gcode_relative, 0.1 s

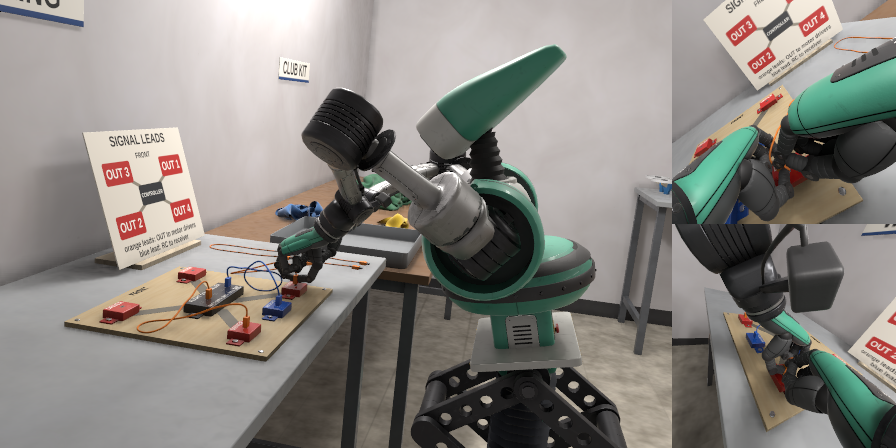R 409 -33 45, -7 42 -91, 69 68 26, 0, tips 26 81 92, 21 107 124, 6 43 75, -10 40 66, -22 39 59. L 447 17 29, 6 -9 -99, -100 -2 -6, 0, tips 17 -38 106, 19 -56 108, 6 -45 63, -10 -43 56, -22 -42 51. Base. Camera 46 1324 419, 24 -95 -19, -96 -26 8

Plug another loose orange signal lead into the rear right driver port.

T1 G91 G1 X-0.7 Y0.3 Z-3.7 A0.0 B0.0 C0.0 S0.1
T2 G91 G1 X0.0 Y0.0 Z0.0 A0.0 B0.0 C0.0 S0.1
